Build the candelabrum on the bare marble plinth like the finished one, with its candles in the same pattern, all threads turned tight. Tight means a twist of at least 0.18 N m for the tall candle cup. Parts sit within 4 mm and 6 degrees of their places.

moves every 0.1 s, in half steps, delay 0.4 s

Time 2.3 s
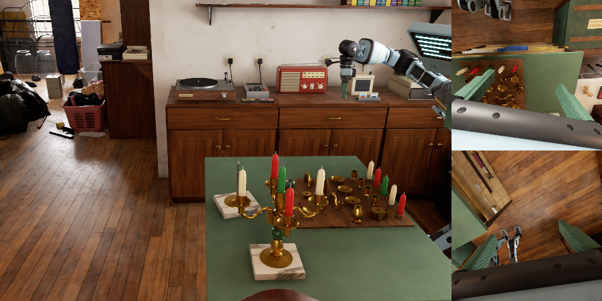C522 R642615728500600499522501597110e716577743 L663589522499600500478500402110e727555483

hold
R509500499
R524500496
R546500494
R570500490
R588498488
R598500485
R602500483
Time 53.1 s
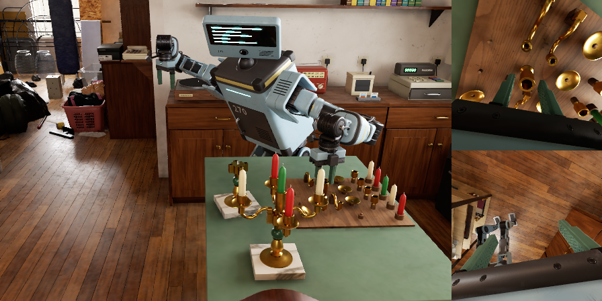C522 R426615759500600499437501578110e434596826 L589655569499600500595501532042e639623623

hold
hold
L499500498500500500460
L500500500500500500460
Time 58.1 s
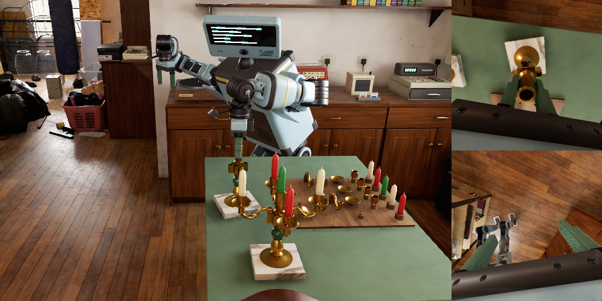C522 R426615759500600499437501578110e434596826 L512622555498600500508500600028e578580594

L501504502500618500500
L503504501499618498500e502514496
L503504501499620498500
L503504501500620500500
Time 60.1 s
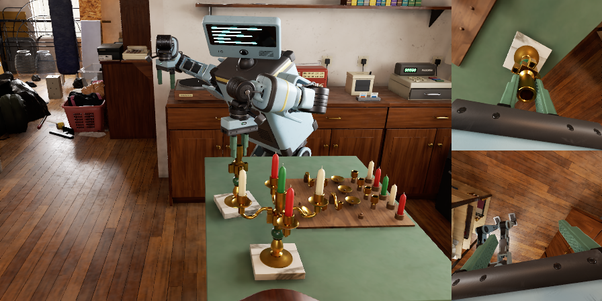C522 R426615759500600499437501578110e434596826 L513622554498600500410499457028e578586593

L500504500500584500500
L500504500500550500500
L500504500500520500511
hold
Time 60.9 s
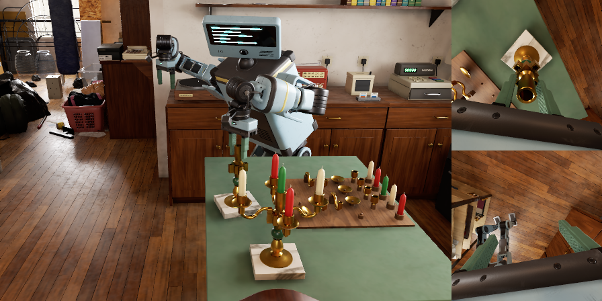C522 R426615759500600499437501578110e434596826 L512622554499600500426499567039e577586593

L503496501500448500500
L501496502500418500500e503480505
L502498499500394500500
L500500500500384500500
L500502500500382500500
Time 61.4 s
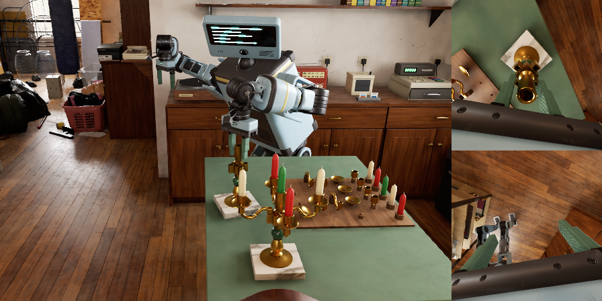C522 R426615759500600499437501578110e434596826 L512622554498600500421499561039e578586593

L500500500500382500500
L500500500500382500500
L500500500500380500500
L501500502500380500500
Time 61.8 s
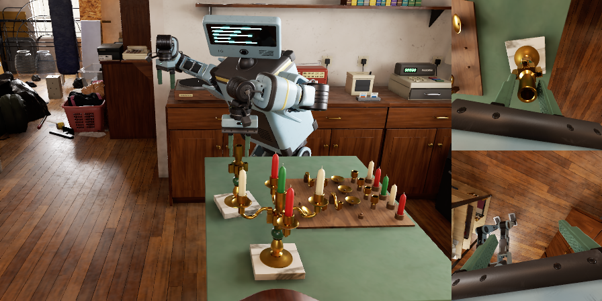C522 R426615759500600499437501578110e434596826 L513622554499600500400499493039e578583593

L501500502500382500500
L500500500501382502500
L500500500501380502500e501498502
L500500500500380500500
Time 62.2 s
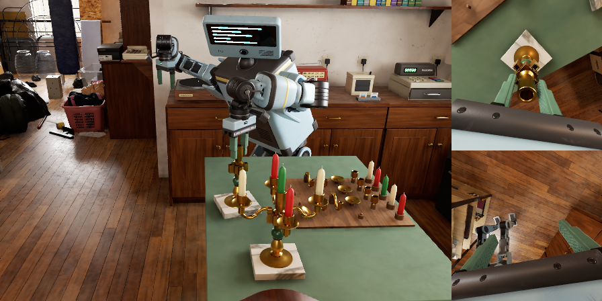C522 R426615759500600499437501578110e434596826 L513622555499600500443499418039e578581594

L500500500500382500500
L500498500500382500500
L500500500500380500500
L498500501500380500500e500500500
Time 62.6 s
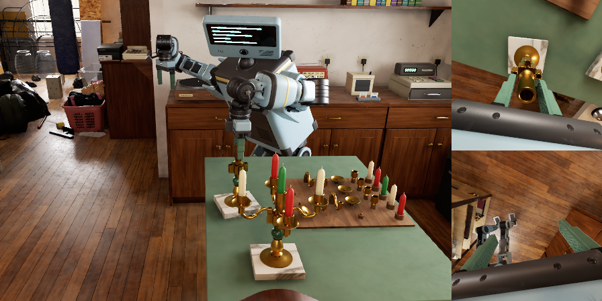C522 R426615759500600499437501578110e434596826 L513622555498600500528500404039e578580595

L498500501500382500500
L500502500500382500500
L500500500500382500500
L500500500501380502500
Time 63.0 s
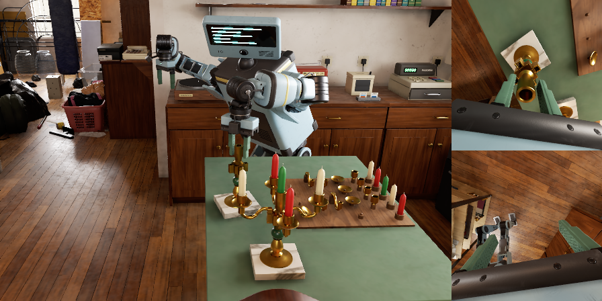C522 R426615759500600499437501578110e434596826 L513622555499600500593501462039e578578595

L502498499498380501500
L502500499500384500500
L500500500500398500500
L500500500500414500500
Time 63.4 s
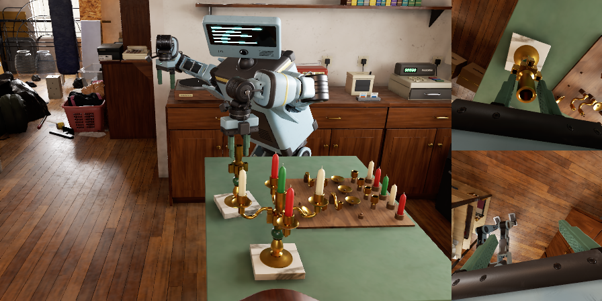C522 R426615759500600499437501578110e434596826 L512622555499600500588501548039e578576596

L500500500500450500500e503502501
L499500498500484500461
L499500498500498500500
hold
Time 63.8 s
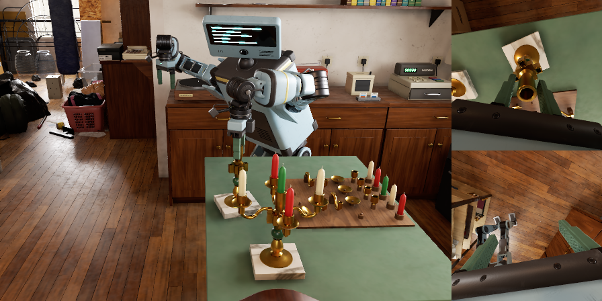C522 R426615759500600499437501578110e434596826 L513622555499600500522500597039e578574597

L500500500
hold
hold
L500500500498524501500
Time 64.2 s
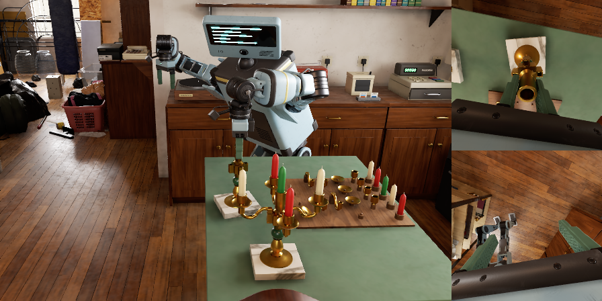C522 R426615759500600499437501578110e434596826 L513622555499600500500500600029e577574597

L502500499498554501500
L502500499500582500500
L502500499499604498500
L502500499499616498500
L500500500500620500500
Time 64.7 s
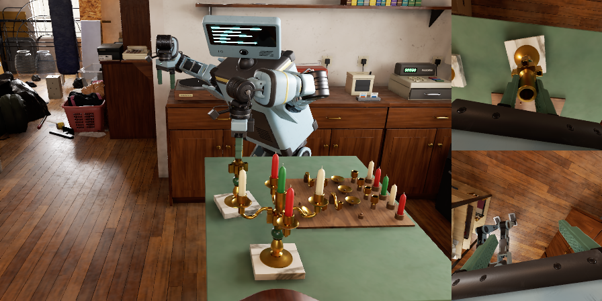C522 R426615759500600499437501578110e434596826 L513622555498600500513500599027e578574597

L500500500500618500500
L500500500500618500500e501514494
L500500500500618500500
L500500500500618500500
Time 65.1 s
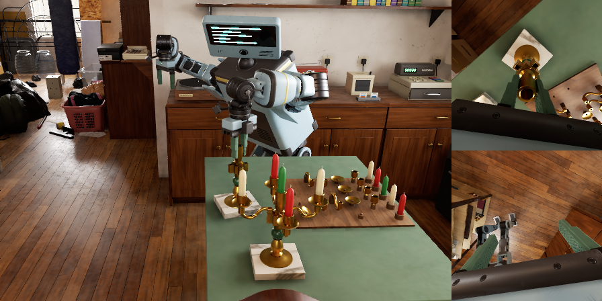C522 R426615759500600499437501578110e434596826 L512622554499600500579501561027e578575596

L500500500500616500500
L500500500500618500500
L501500502500618500500
L501500502499620498500e502514496
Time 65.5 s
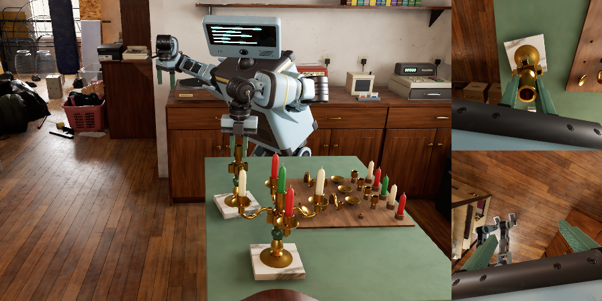C522 R426615759500600499437501578110e434596826 L512622554498600500597501477027e578578595

L501500502499620498500
L503500501499618498500
L503502501500618500500
L502502499500618500500
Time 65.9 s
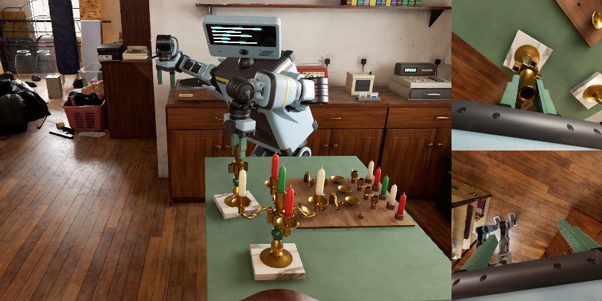C522 R426615759500600499437501578110e434596826 L512622555498600500544501410027e578579595

L502502499500618500500
L502502499499618498500
L502502499499618498500e501510497
L502502499500618500500
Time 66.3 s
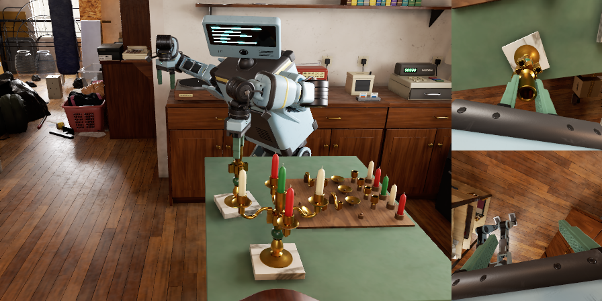C522 R426615759500600499437501578110e434596826 L512622555498600500469500405027e578581594

L502502499500620500500
L502502499500616500500
L502502499500602500500
L502502499500584500500
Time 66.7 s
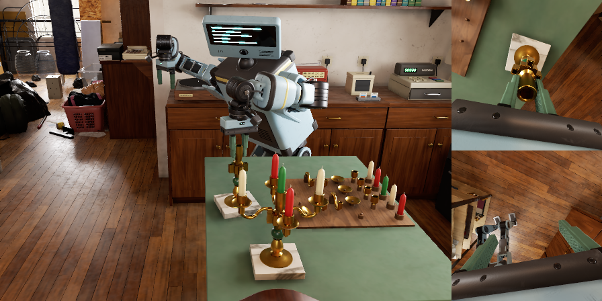C522 R426615759500600499437501578110e434596826 L512622555499600500403499475027e578582594

L502502499500550500500
L502502499500518500512
hold
hold
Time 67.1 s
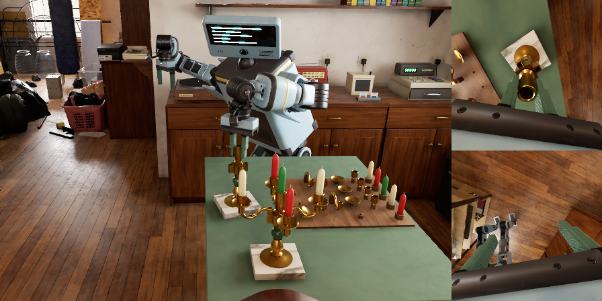C522 R426615759500600499437501578110e434596826 L513622555499600500415499552027e578583594

hold
L498498501500496500500
L497498499500474500500e500506500
L499498498500448500500
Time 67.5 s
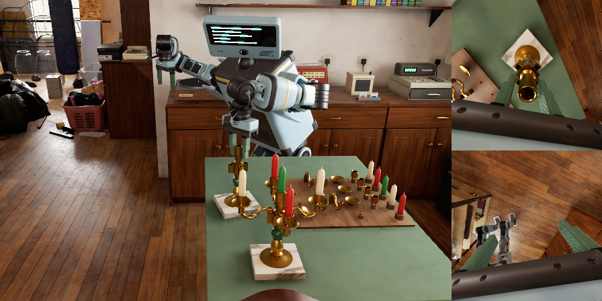C522 R426615759500600499437501578110e434596826 L513622555499600500424499564039e578583594

L501500497500418500500
L500500500500394500500
L498500501500384500500
L500498500500380500500
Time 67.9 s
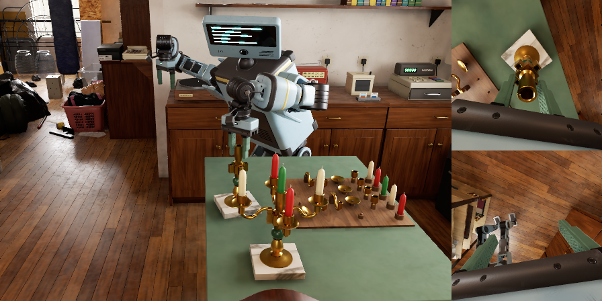C522 R426615759500600499437501578110e434596826 L513622555499600500416499554039e578583593

L500498500500382500500e504500502
L501500502500382500500
L500502500500380500500
L500500500500380500500
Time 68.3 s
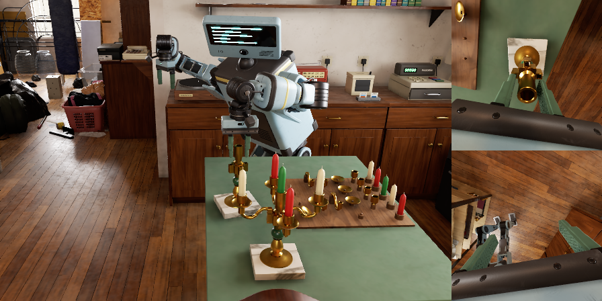C522 R426615759500600499437501578110e434596826 L513622554499600500402499478039e578582594

L500500500500380500500
L500500500500382500500e501498502
L500500500500382500500
L500500500501380502500
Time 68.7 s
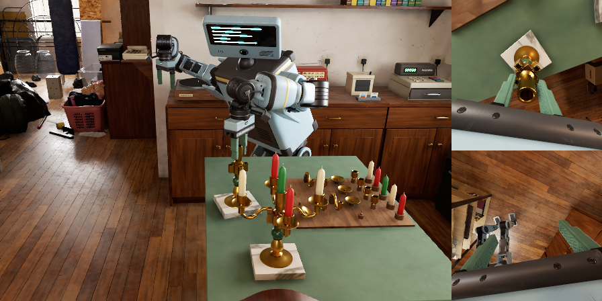C522 R426615759500600499437501578110e434596826 L513622554499600500456499410039e578581594

L498500501499380503500
L501500502500382500500
L500500500500380500500e498496501
L499500498500382500500
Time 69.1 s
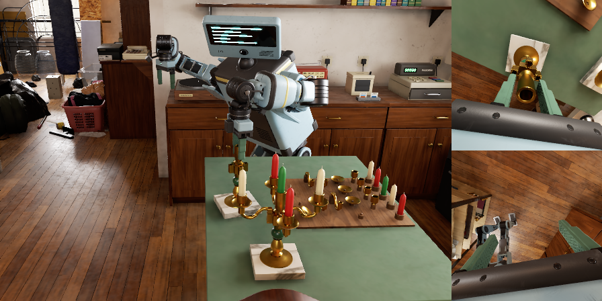C522 R426615759500600499437501578110e434596826 L513622555499600500542500409039e578580595

L500500500500382500500
L500498500500380500500
L500500500501380502500
L500500500501382502500e501496502
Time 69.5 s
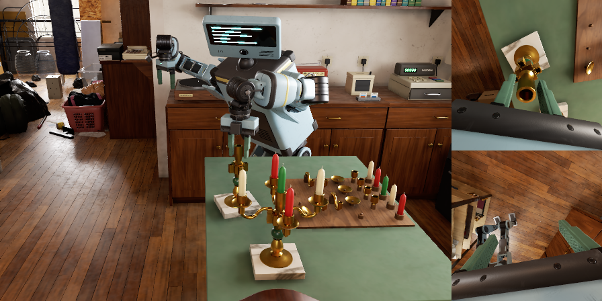C522 R426615759500600499437501578110e434596826 L513622555499600499597501476039e578578595

L500500500500382500500
L500500500500384500500
L500500500500396500500
L500500500500416500500
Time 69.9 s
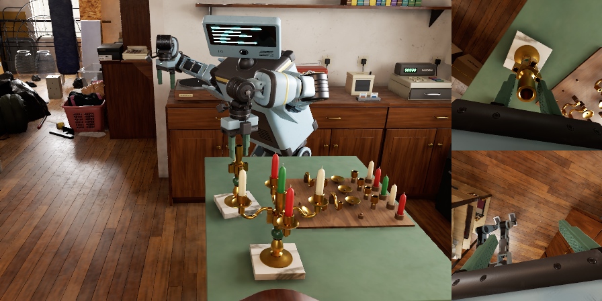C522 R426615759500600499437501578110e434596826 L513622555498600500579501561039e578576596

L500500500500450500500
L500500500500482500461
hold
hold
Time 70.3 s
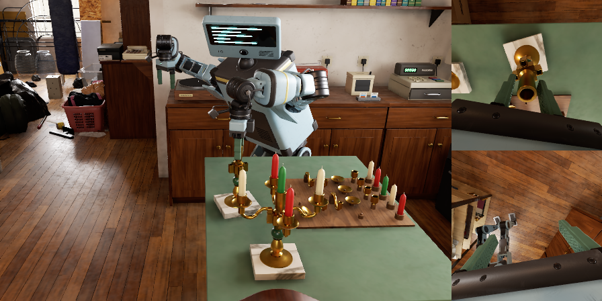C522 R426615759500600499437501578110e434596826 L513622555499600500511500599039e578574597

hold
hold
hold
L502500499500524500500
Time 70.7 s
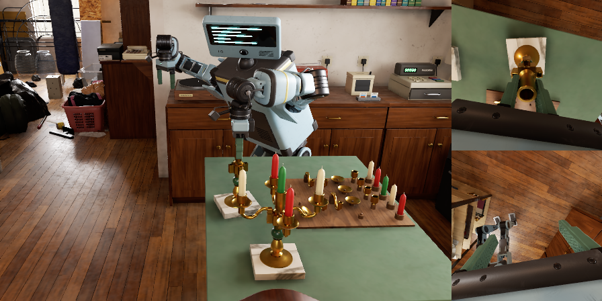C522 R426615759500600499437501578110e434596826 L513622555499600500496500600028e577574597

L502500499500554500500
L502500499500584500500e507514496
L502500499500606500500
L502500499500616500500
L500500500500618500500
L500500500500620500500
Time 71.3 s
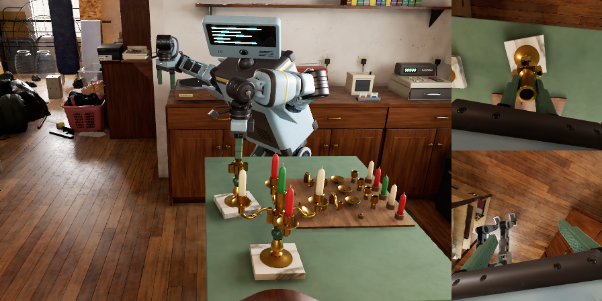C522 R426615759500600499437501578110e434596826 L513622555499600500515500599028e578574597

L500500500500618500500
L500500500500618500500
L500500500500620500500e502514496
L500500500500618500500
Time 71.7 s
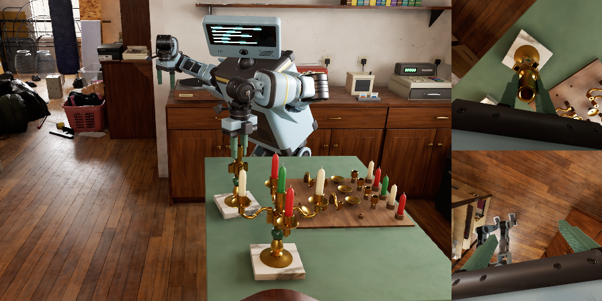C522 R426615759500600499437501578110e434596826 L512622554499600500584501555028e578576596

L501500502500618500500
L501500502500620500500
L501500502500620500500
L501500502500618500500
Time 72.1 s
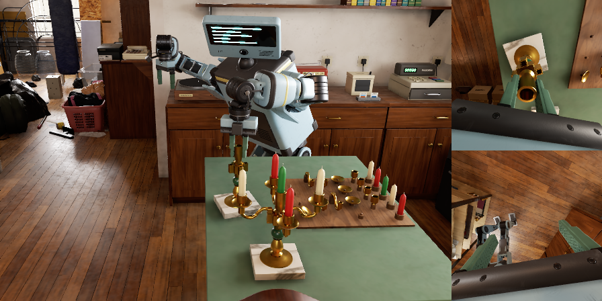C522 R426615759500600499437501578110e434596826 L512622554499600500595501469028e578578595

L503500501500618500500e502512496
L503500501500620500500
L503500501500618500500
L503500501500618500500
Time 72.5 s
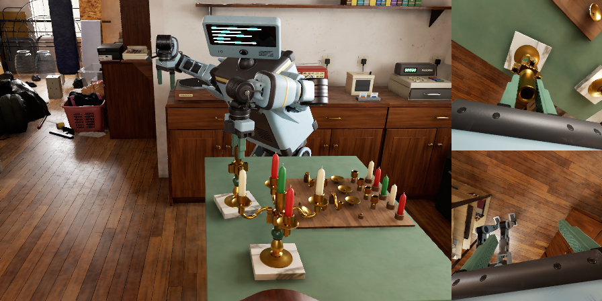C522 R426615759500600499437501578110e434596826 L512622555499600500546500411028e578579595

L503500501500620500500
L502500499500618500500
L502500499500620500500e503512498
L502500499500618500500
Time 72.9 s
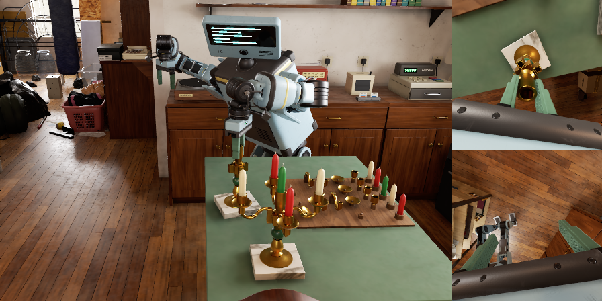C522 R426615759500600499437501578110e434596826 L512622555499600500460499408028e578581594

L502500499500616500500
L502502499500604500500
L502502499498586501500
L502502499498550501500
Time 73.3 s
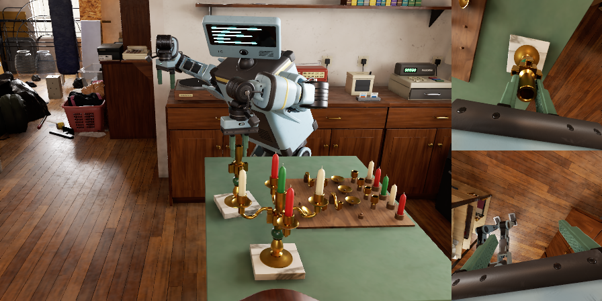C522 R426615759500600499437501578110e434596826 L512622555499600500401499485028e578582594

L502500499500518500511
hold
hold
hold
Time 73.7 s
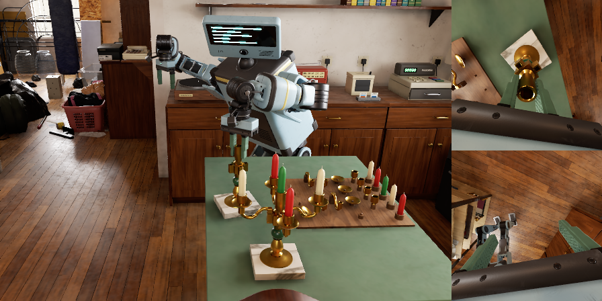C522 R426615759500600499437501578110e434596826 L513622555499600500418499558028e578583593

L498500501500494500500
L497500499500474500500
L499500498500450500500
L499500498500418500500e500504500
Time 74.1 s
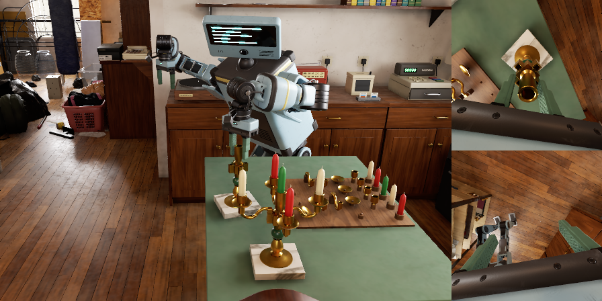C522 R426615759500600499437501578110e434596826 L513622555499600500423499564039e579583593

L500500500500394500500
L500500500500384500500
L500498500500382500500
L500500500500380500500
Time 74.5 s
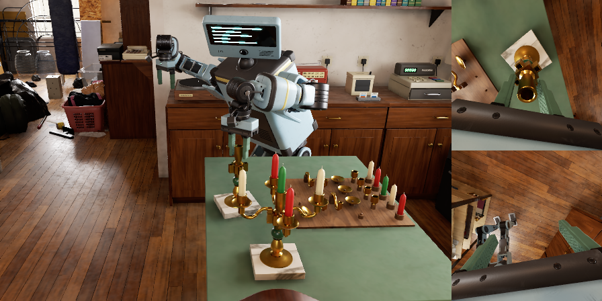C522 R426615759500600499437501578110e434596826 L513622555499600500415499553039e578583594

L501500502500380500500
L501500502500382500500e503500501
L500498500500380500500
L502500499500380500500
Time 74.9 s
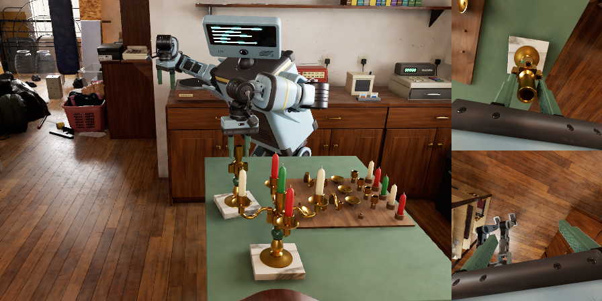C522 R426615759500600499437501578110e434596826 L513622554499600500405499467039e578582594

L500500500500382500500
L498500501501382502500
L500500500501382502500
L500500500500380500500e501498502
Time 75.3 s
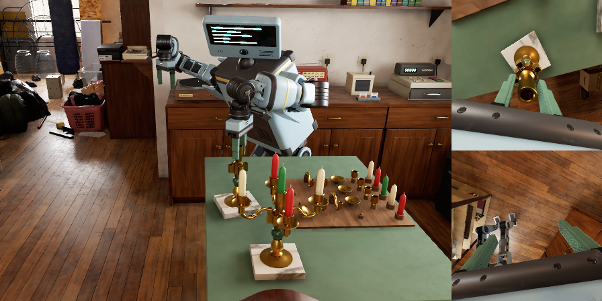C522 R426615759500600499437501578110e434596826 L513622555499600500467499406039e578581594

L500500500500380500500
L500502500500382500500
L500500500500382500500
L498500501500380500500
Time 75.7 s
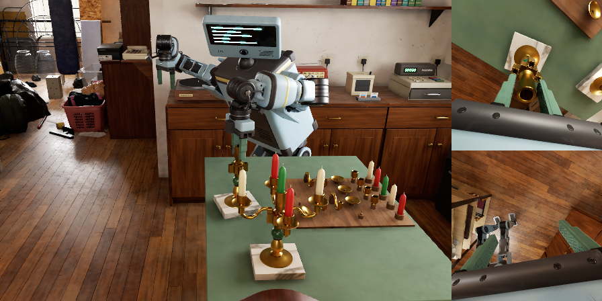C522 R426615759500600499437501578110e434596826 L513622555498600500552501415039e578579595

L500500500500382500500e501496502
L500500500500380500500
L500500500501382502500
L500500500500380500500
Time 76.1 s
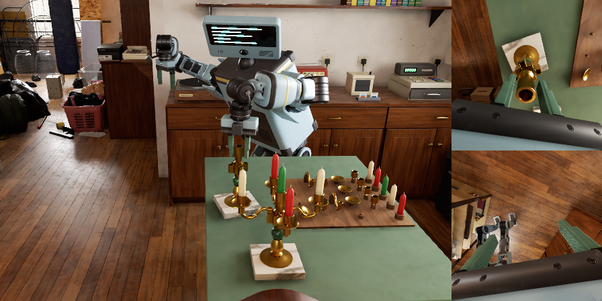C522 R426615759500600499437501578110e434596826 L513622555499600500597501476039e578578595

L500498500500384500500
L500500500498396501500
L502500499498414501500e503500501
L500500500500450500500
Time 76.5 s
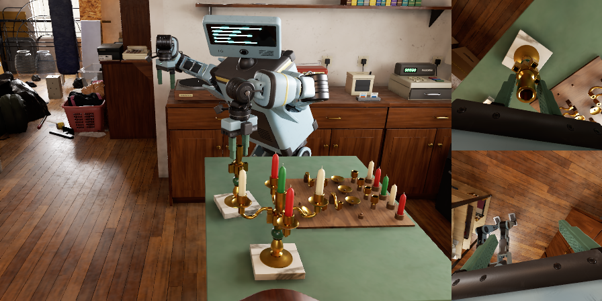C522 R426615759500600499437501578110e434596826 L512622555499600500572501569039e578576596

L500500500500482500461
L500500500500498500500
hold
hold
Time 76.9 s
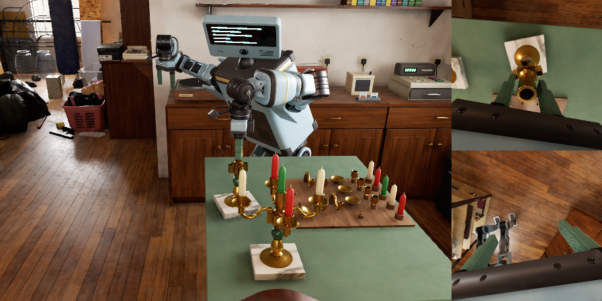C522 R426615759500600499437501578110e434596826 L513622555499600499503501600039e578574597

hold
hold
L502500499500524500500
L502500499500554500500
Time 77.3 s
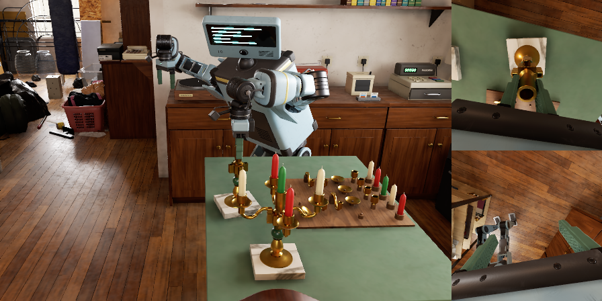C522 R426615759500600499437501578110e434596826 L513622555499600499496500600028e578575597

L502500499500584500500
L502500499500606500500
L502500499500616500500
L502500499500618500500
L502500499499620498500
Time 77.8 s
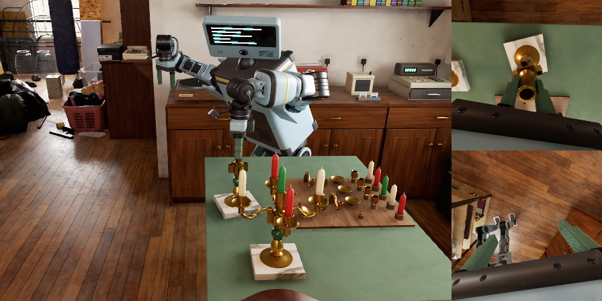C522 R426615759500600499437501578110e434596826 L513622555499600500515501599027e578575596

L500500500499620498500e499512496
L501500502500618500500
L501500502500618500500
L501500502500620500500
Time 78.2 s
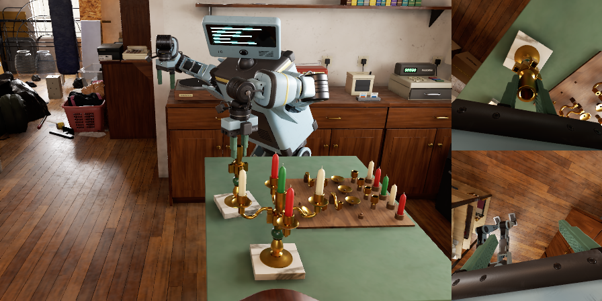C522 R426615759500600499437501578110e434596826 L512622554498600500589502546027e578576596

L503500501500620500500
L503500501500618500500
L503500501499620498500e499510496
L503500501499620498500
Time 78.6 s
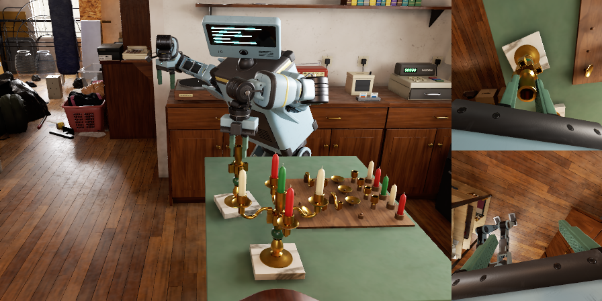C522 R426615759500600499437501578110e434596826 L512622554498600500592501460027e578578595

L503500501499618498500
L503500501499618498500
L503500501500618500500
L503500501500618500500e502512496
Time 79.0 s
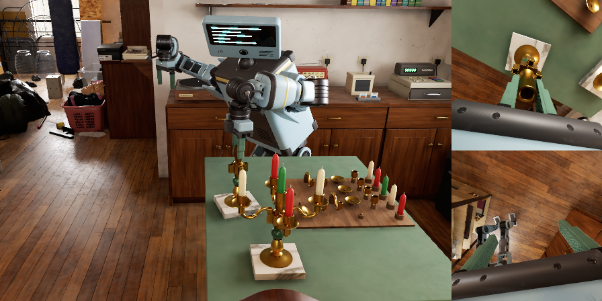C522 R426615759500600499437501578110e434596826 L512622555498600500525500403027e578580595

L503500501500620500500
L503500501500618500500
L503500501500618500500
L502500499498620501500
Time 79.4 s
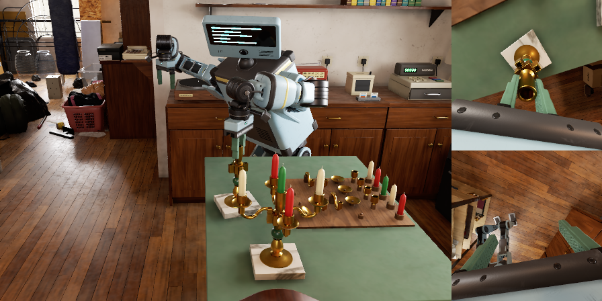C522 R426615759500600499437501578110e434596826 L512622555499600500441499419027e578581594

L502500499498616501500
L502500499500604500500e502510499
L502500499500586500500
L502500499500550500500
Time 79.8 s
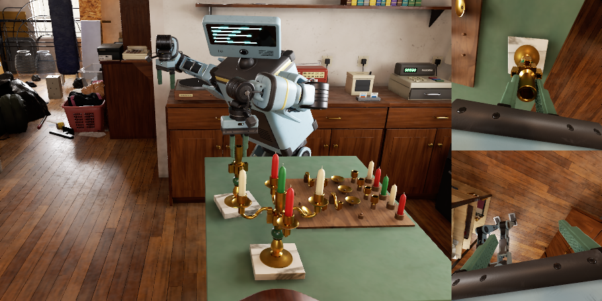C522 R426615759500600499437501578110e434596826 L512622555499600500400499495027e578582594

L502500499500518500512
hold
hold
hold
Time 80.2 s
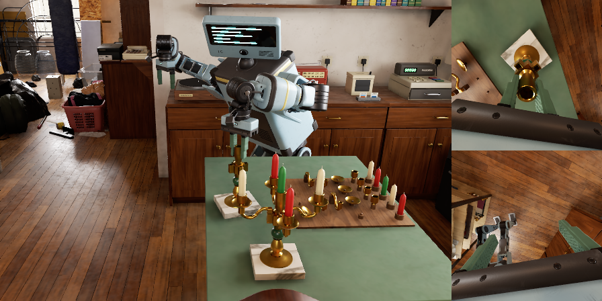C522 R426615759500600499437501578110e434596826 L513622555499600500418499557027e578584593

L498500501500496500500
L498500501500476500500
L499500498500450500500
L499500498500418500500
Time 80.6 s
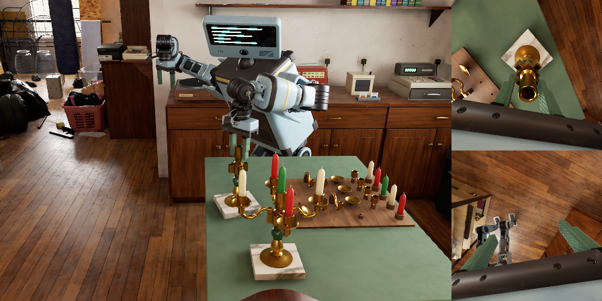C522 R426615759500600499437501578110e434596826 L513622555499600500423499564039e578584593

L500500500500396500500
L500498500500386500500e504498502
L500498500500382500500
L500500500500382500500
